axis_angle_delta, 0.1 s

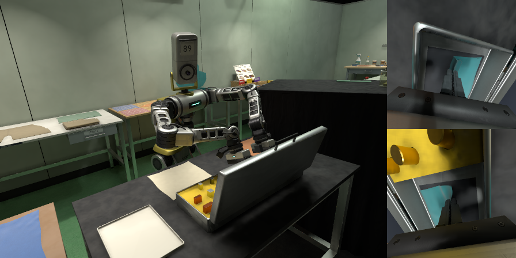R 512 -190 29, 40 -11 -91, -88 25 -41, 2. L 560 -26 31, 39 -12 -91, 88 -25 41, 2. Base. Camera 895 -1012 557, -59 74 -31, 79 61 -6

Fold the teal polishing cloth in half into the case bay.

right position: -0.1 0.0 0.0; rotation: 0.01 0.82 -0.58 0.9; gripper: 0.0
left position: -0.2 0.1 -0.1; rotation: 0.51 0.49 0.71 0.7; gripper: 0.0
base: 0.0 0.0 0.0
